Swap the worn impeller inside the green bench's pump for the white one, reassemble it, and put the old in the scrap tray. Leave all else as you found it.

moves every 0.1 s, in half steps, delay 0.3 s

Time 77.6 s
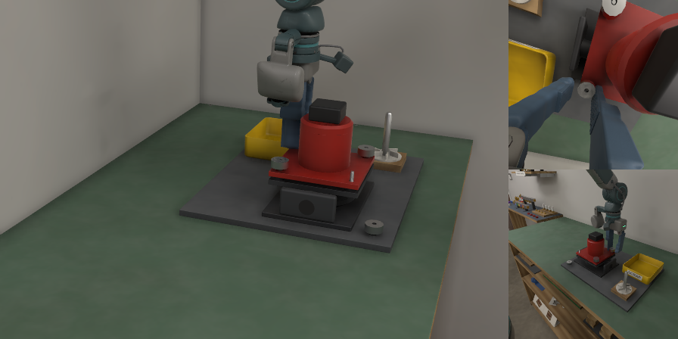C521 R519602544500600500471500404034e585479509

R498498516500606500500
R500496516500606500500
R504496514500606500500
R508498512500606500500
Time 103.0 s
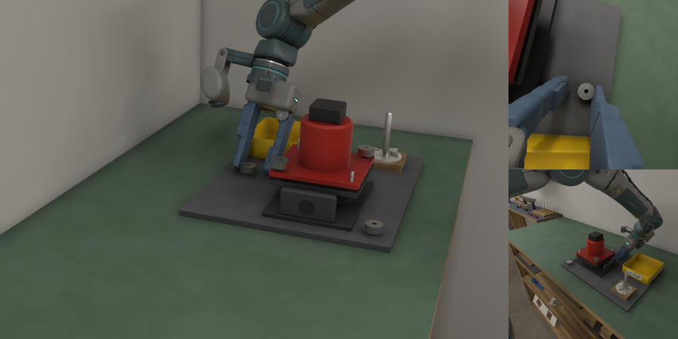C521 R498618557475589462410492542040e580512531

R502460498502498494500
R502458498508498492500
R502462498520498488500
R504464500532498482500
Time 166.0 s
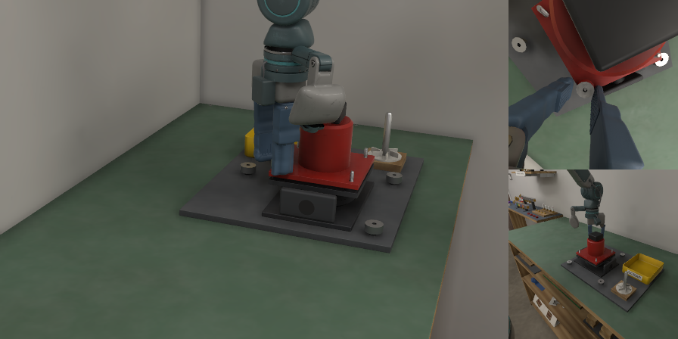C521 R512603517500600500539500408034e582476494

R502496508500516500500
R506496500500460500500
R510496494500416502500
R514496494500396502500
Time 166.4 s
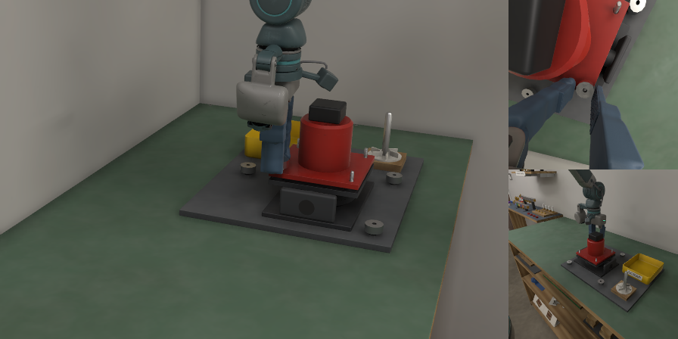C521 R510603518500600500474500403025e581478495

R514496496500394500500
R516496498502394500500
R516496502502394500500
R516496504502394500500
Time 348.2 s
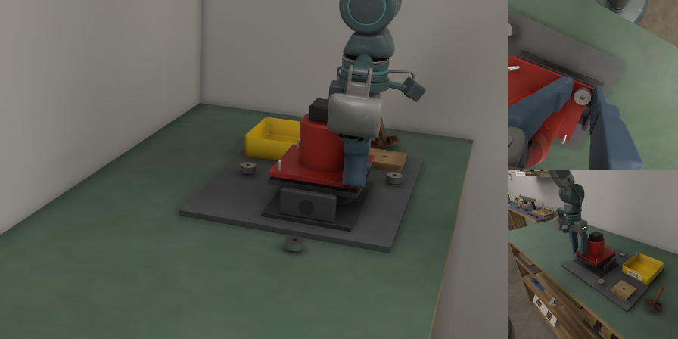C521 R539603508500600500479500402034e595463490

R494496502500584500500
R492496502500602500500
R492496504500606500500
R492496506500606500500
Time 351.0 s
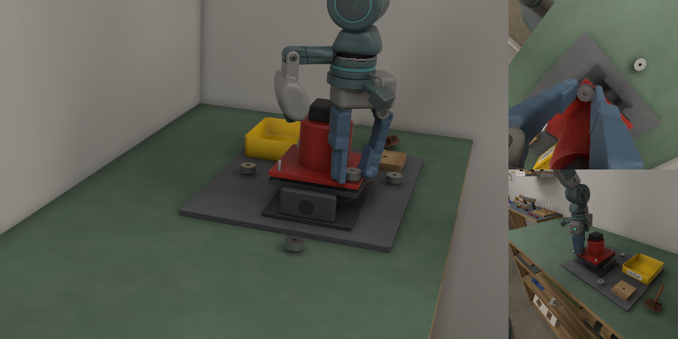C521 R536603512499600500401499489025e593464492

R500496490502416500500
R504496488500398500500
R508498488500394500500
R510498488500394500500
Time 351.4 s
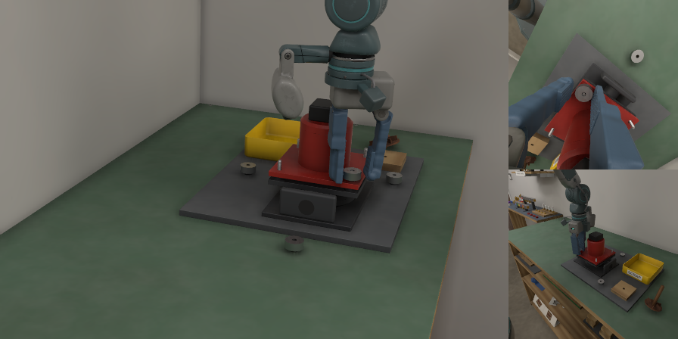C521 R535603512500600500401500487033e593465492

R510496490500402500466
R508496498500438500500
R508498504500484500500
R500498504498540500500
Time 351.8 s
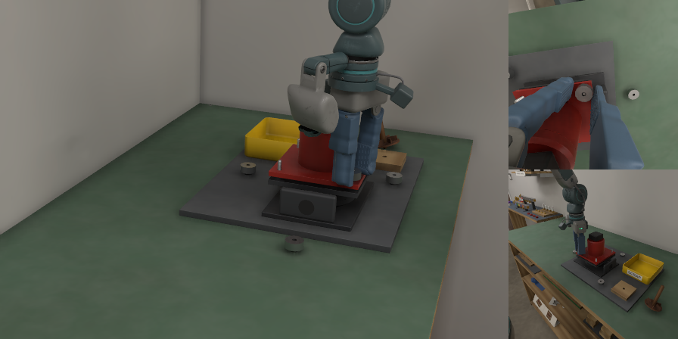C521 R536603509500600500439500421033e593464491

R496498508500584500500
R496498510500604500500
R498498510500606500500
R500498510500606500500
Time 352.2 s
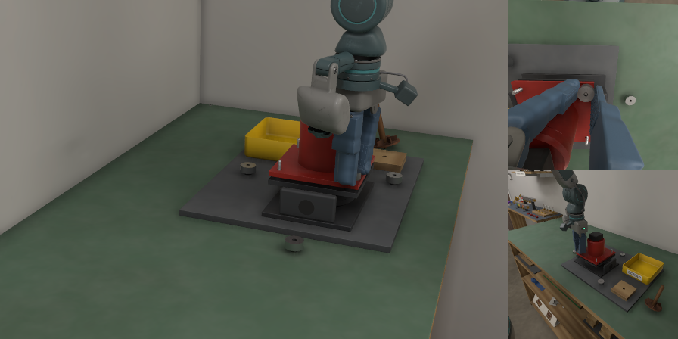C521 R537603510500600499437500423024e594464491

R500498510502600500510
R498498506502564500500
R496498502500518500500
R500496496500462500500
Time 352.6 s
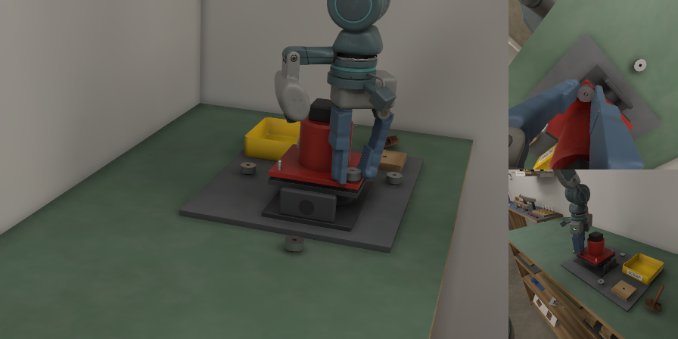C521 R536603512500600499401500489024e593465492

R502496490500418500500
R506498486500398500500
R508498486500394500500
R510498488500394500500
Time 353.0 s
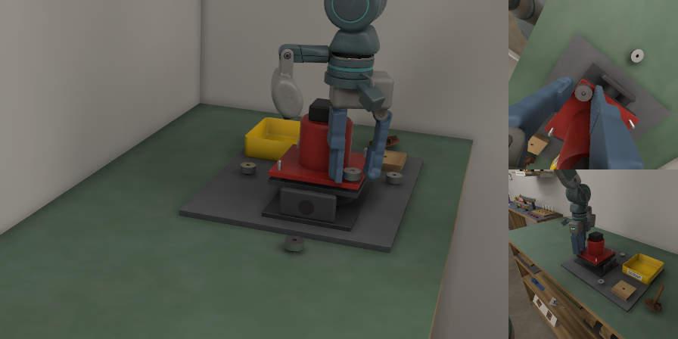C521 R535603512500600500401500487034e593465493

R510496492500402500466
R510496498500438502500
R506498504500484502500
R502498506500540500500
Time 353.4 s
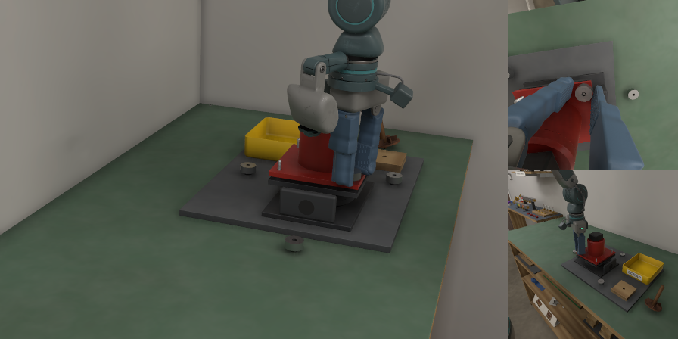C521 R536603509500600500438500421034e593464491

R498498508500584498500
R496498510500604500500
R496498512500608500500
R500498512500608500500
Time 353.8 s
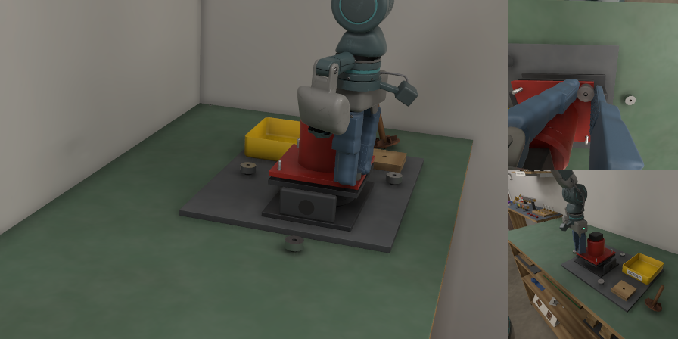C521 R537603510500600500437500423024e594464491

R504498510500602500511
R504498506500564500500
R504498502502524500500
hold
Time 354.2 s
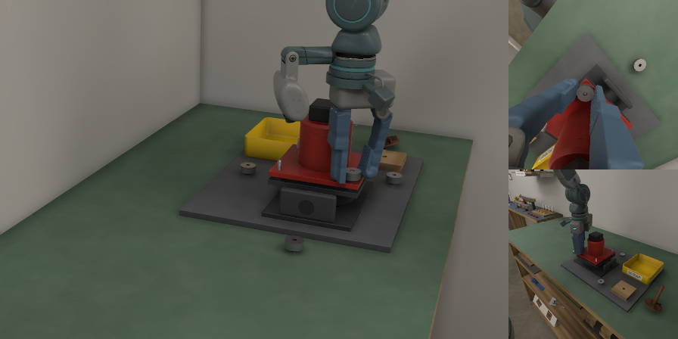C521 R536603512500600499401500488026e593465492

R502496500500500500500
R498496500
R494496500
hold
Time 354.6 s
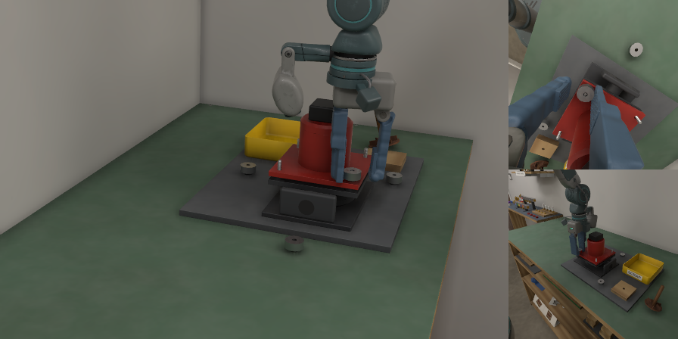C521 R536603513500600500400500508037e593465493

hold
hold
R502482502
R502462502
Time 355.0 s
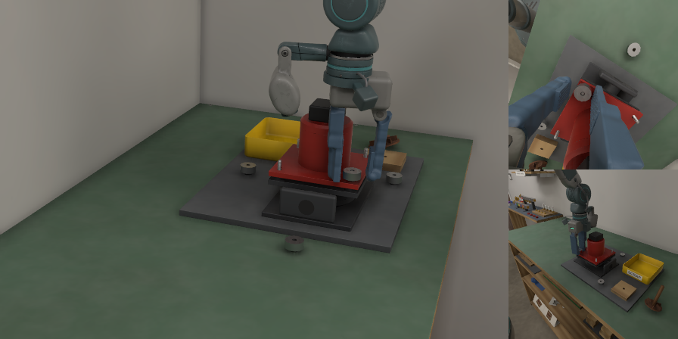C521 R535603513500600500400500508037e593465493

R502440500
R504424500
R502408500
R502400502500498500500
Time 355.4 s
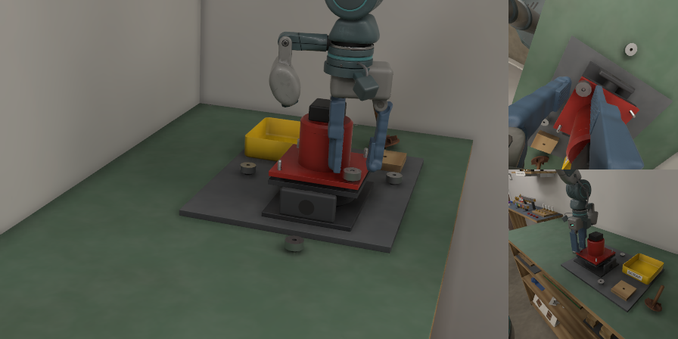C521 R534598513500600500400500508037e595463492

R496404508500492500500
R488420518500482500503
R471454534500462498503
R455486549500444498503
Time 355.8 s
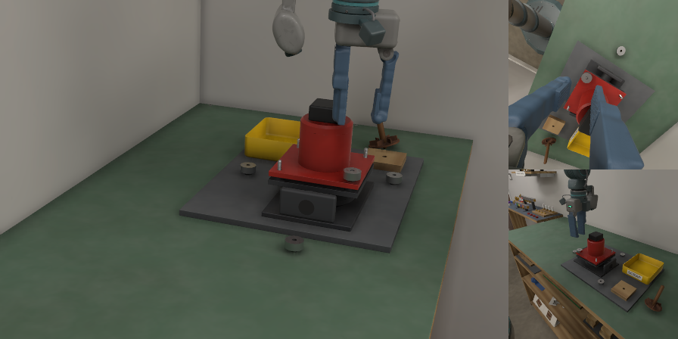C521 R534579513499600500400499506037e604456489

R447508559500436500500
R447516561500434502500
R449520559500432502500
R447520561502432500500
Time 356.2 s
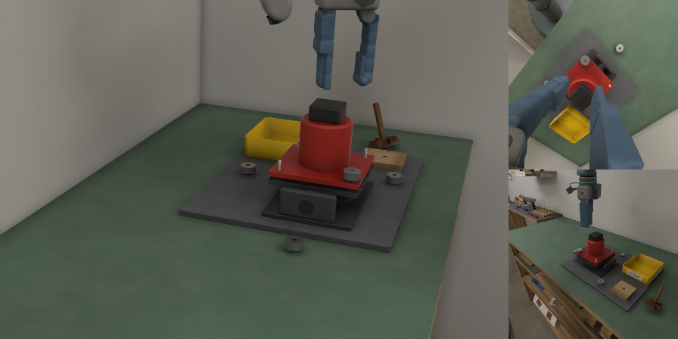C521 R527571521500600500403500475040e604456491

R447520559502432500500
R447518559500432502500
R447518561500432502500
R449522559500434502500
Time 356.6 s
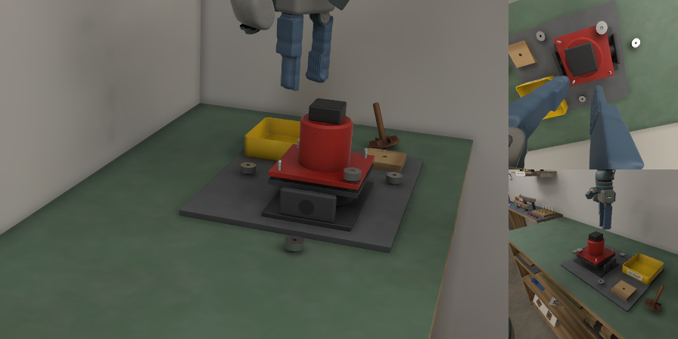C521 R515575535501600500427500432040e594466499

R453538551502440502500
R461554543502450502500
R478574526502468502500
R492588512500486502500
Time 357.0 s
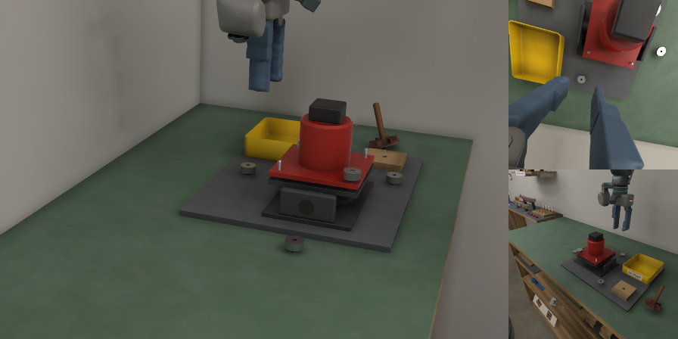C521 R503581547500600499468499405040e584480507

R500594502
R502590500
R502570498502500500500
R502546500
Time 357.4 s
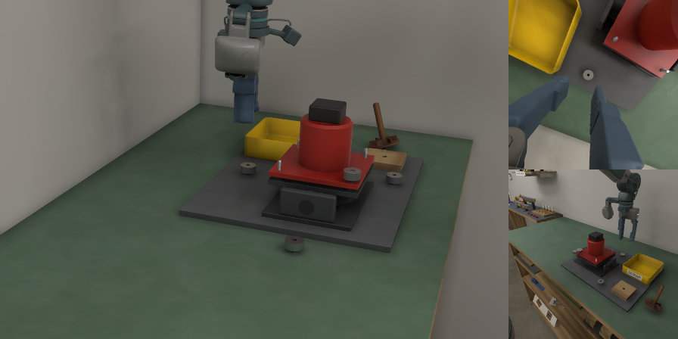C521 R499598553500600499488499401040e577493512

R502520498
hold
hold
hold
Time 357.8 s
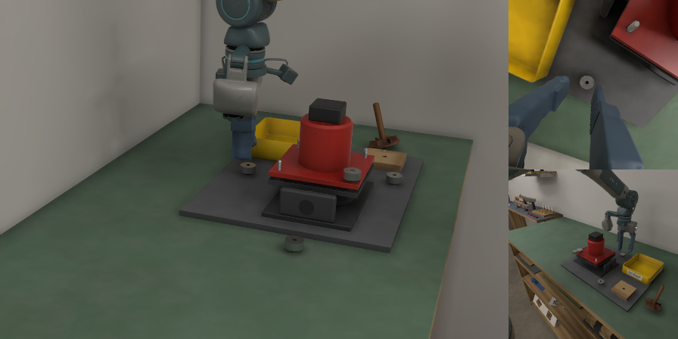C521 R499612553500600500488500401040e574501513

R502514500
R504530500
R504534498
R502524500
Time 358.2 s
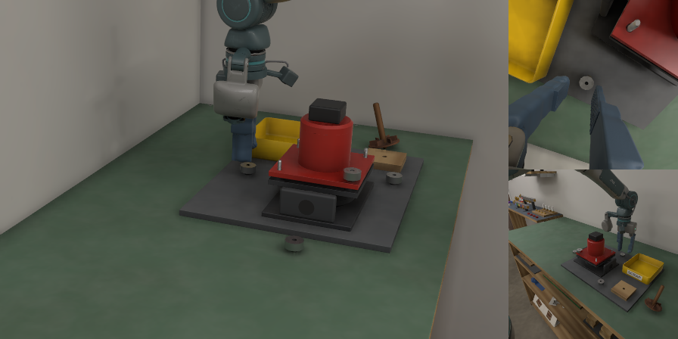C521 R499612552500600500488500401040e574502513

R502514502
R504506506
hold
hold
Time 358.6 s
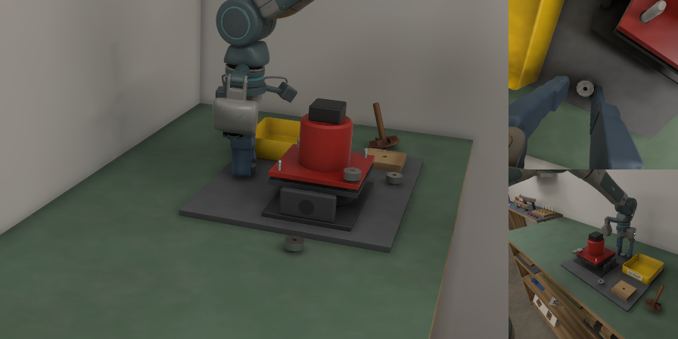C521 R499619552500600500488500401040e572505514

R502498500500500500460
hold
hold
hold
hold
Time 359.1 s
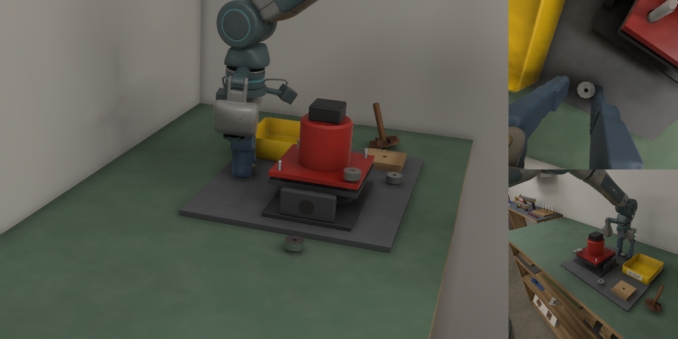C521 R499619553500600500488500401040e572506515

hold
hold
R502492500
R504486500
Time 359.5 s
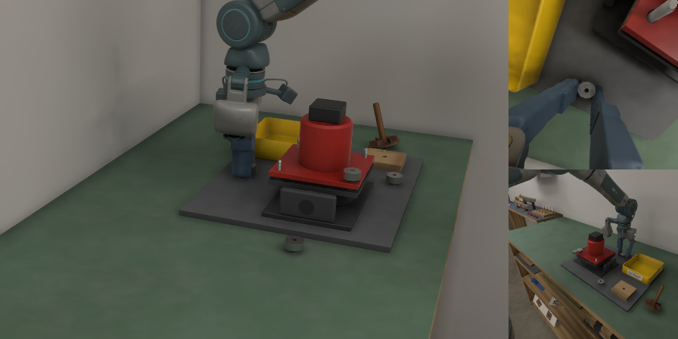C521 R499619553500600500488500401025e572506515

R504480500
R504482500
R502488500
hold
hold
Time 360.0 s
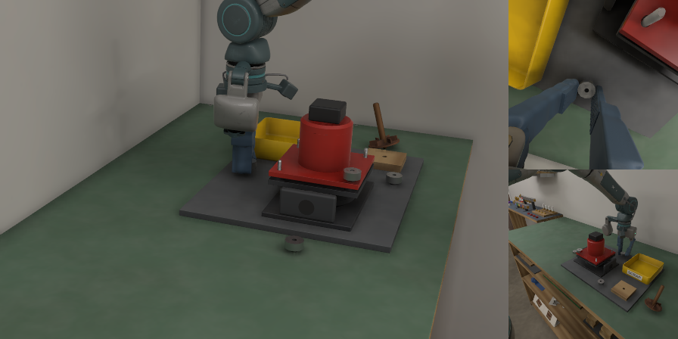C521 R499617553500600500488500401025e573505514

hold
R510484496500502500500
R518466492500504502500
R528444488500506502500
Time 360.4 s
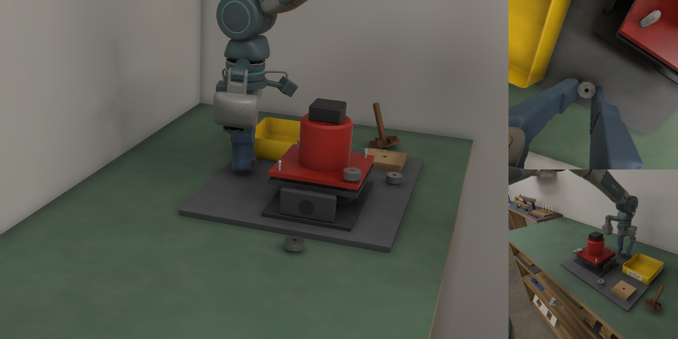C521 R499616553500600500488500401025e573505514

R536430485500508500500
R542422483500510498500
R544418483498510498500
R544414483498510498500
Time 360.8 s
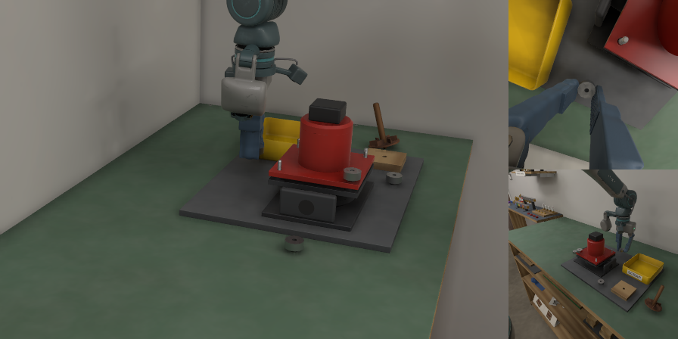C521 R503608552499600500485500401025e576497513

R544414483500510498500
R540422483500508500500
R536430485500508500500
R528448490498506498500
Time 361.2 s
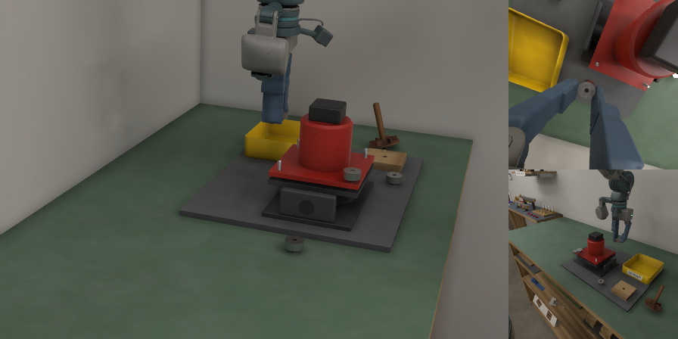C521 R511591548500600500477500403025e584481509

R518466494498504498500
R508484496
R504492498
hold
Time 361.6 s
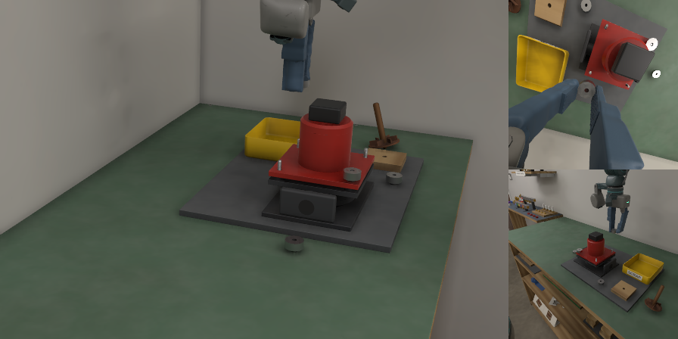C521 R518578545500600500472500404025e593470505

hold
R504518498
R504540498
R502566498
R502578500
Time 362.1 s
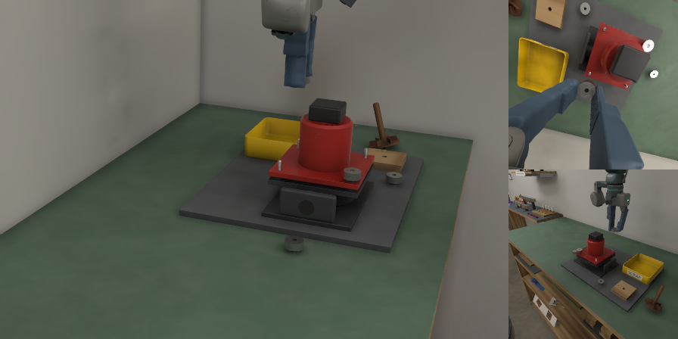C521 R518577545500600500472500404025e594469505

R502574500
R502558500
R502538498
R502522498
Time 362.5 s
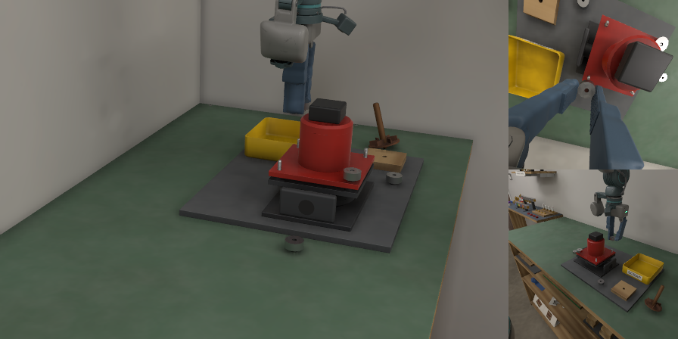C521 R519590545500600499472500404025e589474507

R502510500
hold
R502496500
hold
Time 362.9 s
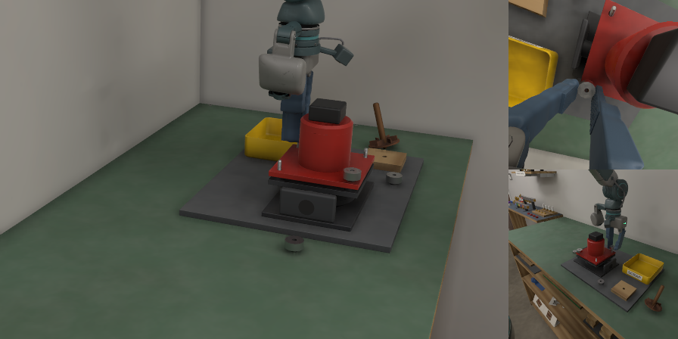C521 R519600545500600500472500404025e586478508

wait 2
R502504500
R502512502500508500500
R500510506500544500500
R498502510500582500500
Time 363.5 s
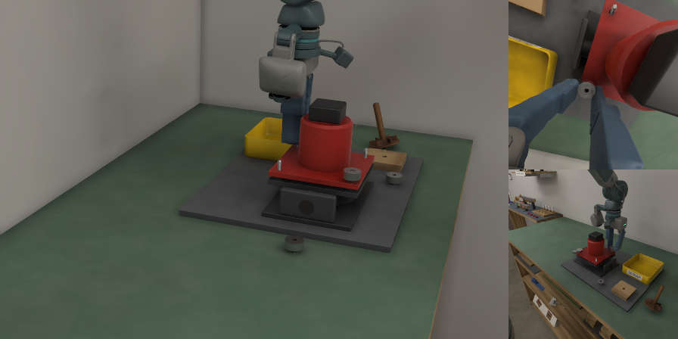C521 R519601545500600500472500404025e586478508

R500498514502602500500
R502498514502606500500
R504498514502606500500
R508498514502606500500
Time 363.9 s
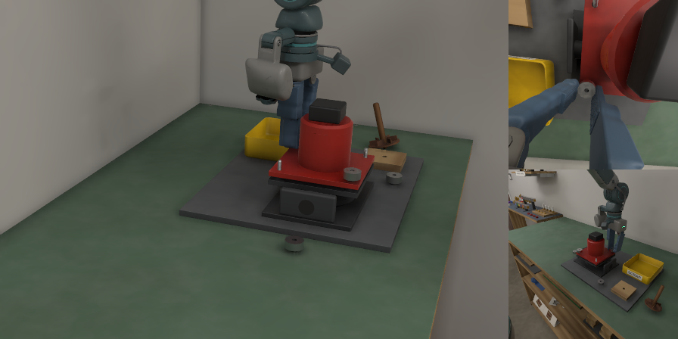C521 R518602546500600499444499417025e585480509

R510498512500606500500
R512498512500598500510
R508498508502562498509
R502496502502516498500
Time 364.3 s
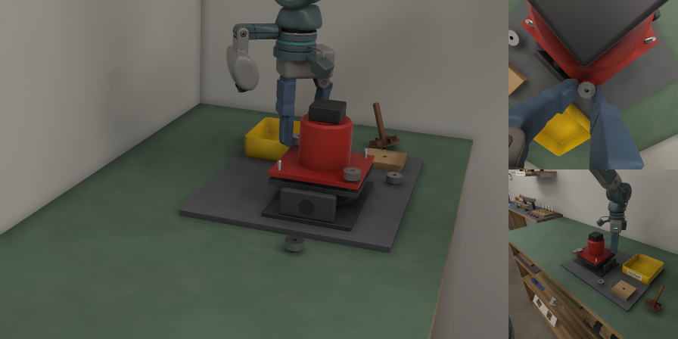C521 R518602549500600500402499481025e585481511

R496496494500460500500
R494496488500416500500
R494496486500396500500
R498496484500394500500
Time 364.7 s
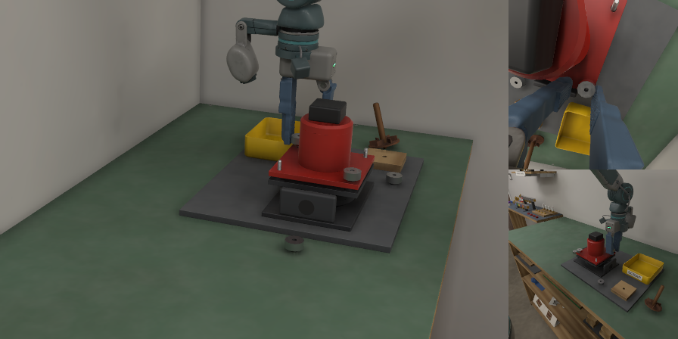C521 R519602550500600500404500527035e586481512

R502496484500394500500
R504498482500394500500
R506498484500394502500
R508498488500402502466
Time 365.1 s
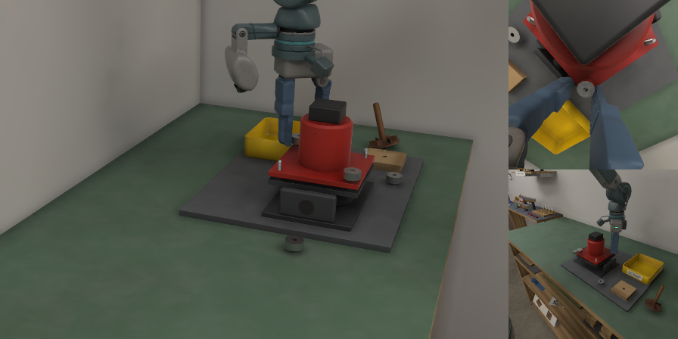C521 R517602548500600500408500460034e585481510

R510498496500438500500
R506498502500484498500
R502496508498540500500
R498496512500584500500
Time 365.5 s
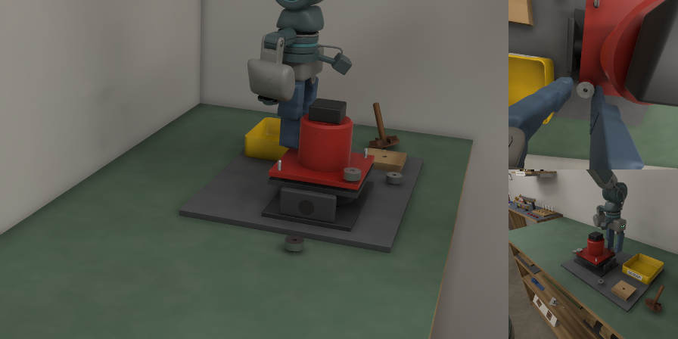C521 R518602545499600500462500408034e586479509

R500496514500604500500
R500496514500608500500
R504496514502606500500
R506496514502606500500
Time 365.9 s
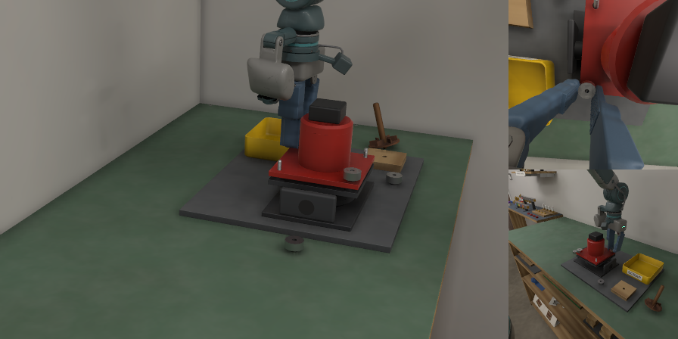C521 R518602546500600500444500417024e585480509

R510496514500606500500
R510496512500598500510
R506496508502562498500
R500496504502514498500
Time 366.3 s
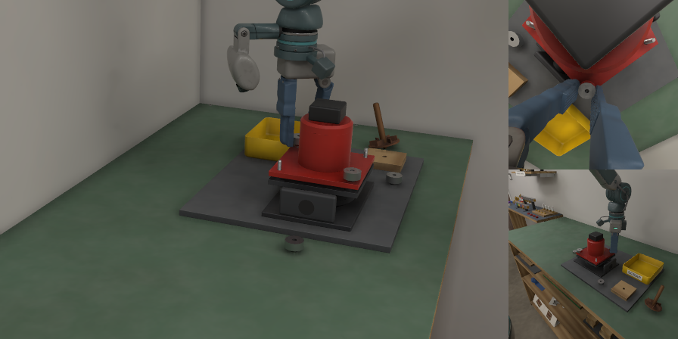C521 R518602548500600499402499482024e586480511

R494496498500458500500
R494498490500416500500
R496498484500398500500
R498498482500394500500
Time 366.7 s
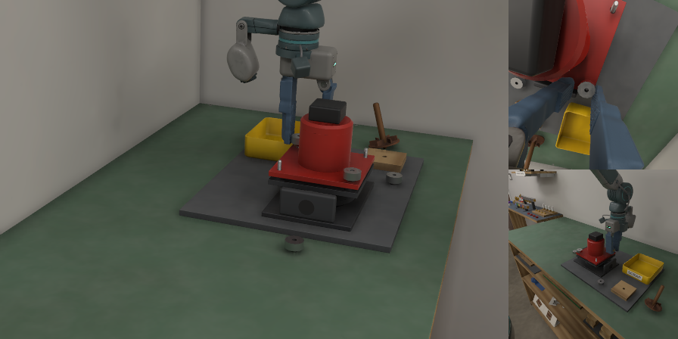C521 R519602550500600500404500527034e586481511

R502498484500394500500
R504498484500394500500
R508496484500394502500
R510496486500402502466
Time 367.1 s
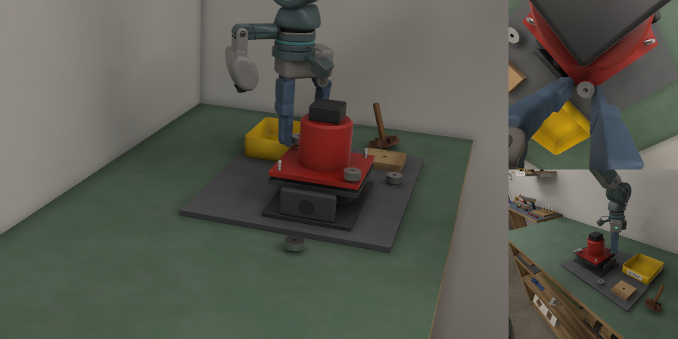C521 R517602548500600500408500460034e585481510

R510498494500438500500
R504498504500484500500
R500498510500540500500
R498498512500584500500
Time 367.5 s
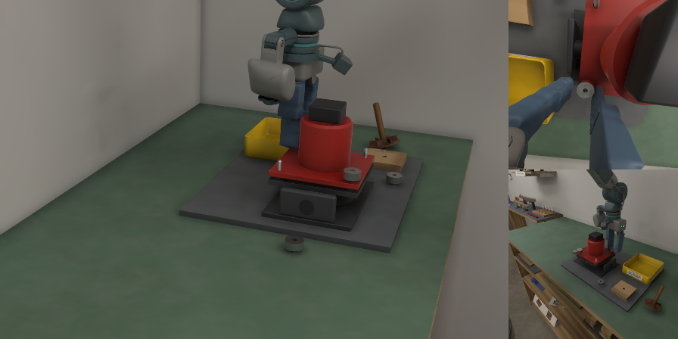C521 R518602544499600500462500408034e586479509

R498498514500604500500
R500498514500606498500
R504498514500606498500
R506496514502608500500
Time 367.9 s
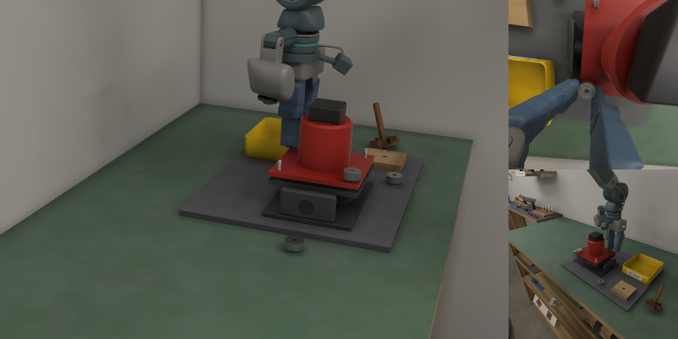C521 R518602546499600500444499417024e586480509

R510496514502606500500
R510496512500598500510
R506496508500562498500
R500498504502516498500
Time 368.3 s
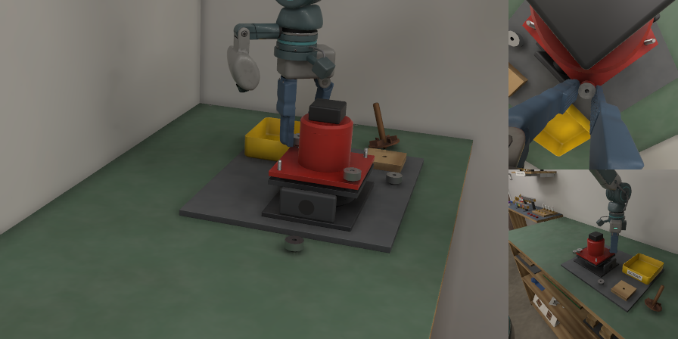C521 R518602548499600500402499481024e586480511

R496498496502460500500
R494498488500416500500
R496496486500396500500
R498498484500394500500
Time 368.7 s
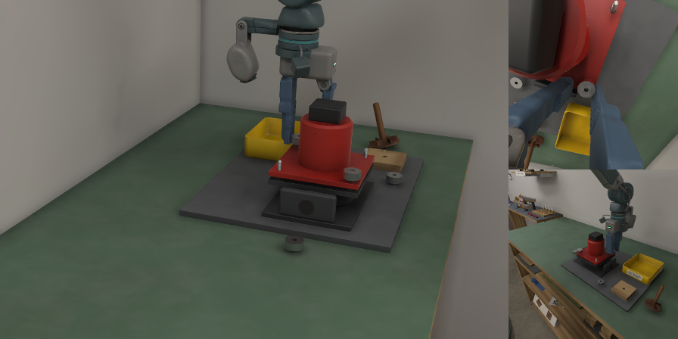C521 R519602550500600500404500527034e586481512

R502498484500394500500
R504496484500394500500
R506496484500394502500
R508498486500402502466
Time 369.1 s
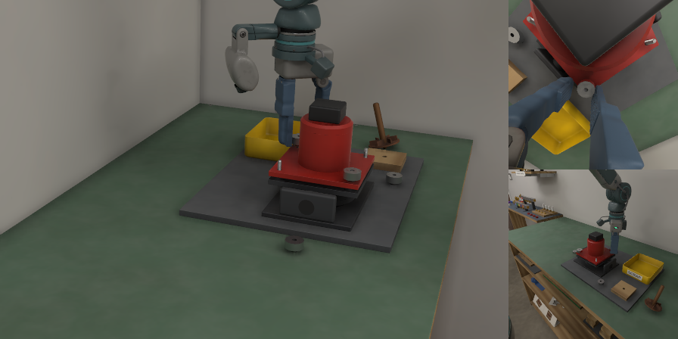C521 R517602548500600500408500460034e585481510

R510498494500438500500
R506496504500484500500
R502498510500540500500
R498498512500584500500
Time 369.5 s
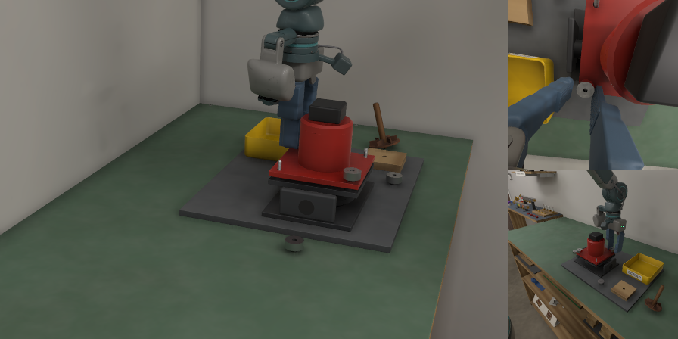C521 R518602544499600500462500408034e586479509

R498498514500604500500
R500498514500608500500
R504498514500608498500
R506498514500608498500
